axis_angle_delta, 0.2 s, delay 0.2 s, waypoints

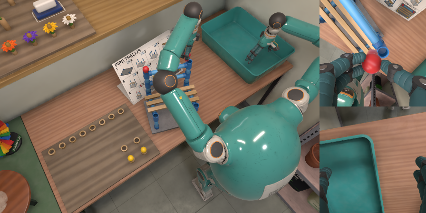R 375 -342 1099, 0 0 -100, 0 100 0, 126, tips 0 -75 146, 12 74 147, -12 74 147. L 466 81 1253, 0 1 -100, 60 -80 -1, 21, tips 0 19 144, 12 -18 145, -12 -20 146. Base. Camera -145 527 2093, 44 -20 -88, -47 -88 -3

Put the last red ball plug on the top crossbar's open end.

right position: 0.0 0.0 0.1; rotation: -0.78 -0.13 -0.61 0.2
left position: 0.8 -2.6 -1.7; rotation: -0.25 -0.97 -0.02 0.3; gripper: 0.6; thumb: 0.0 -2.5 -1.2; index: 0.0 2.0 -0.8; middle: 0.0 2.3 -0.9
base: 0.0 0.0 0.0
